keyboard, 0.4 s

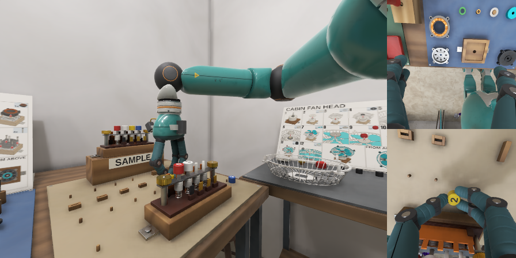R -60 120 355, -1 100 0, 53 0 85, 9, tips 0 -13 145, 12 13 146, -12 14 146. L -433 -109 -68, 0 100 0, 70 0 72, 126, tips 0 75 145, 12 -74 147, -12 -74 147. Base. Head -46 1. Camera 162, 0 2 100, 100 0 0

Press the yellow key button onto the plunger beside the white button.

R> d13 r39 s11 e31 x9 thumb 0 5 -3 index 0 -5 -3 middle 0 -4 -2
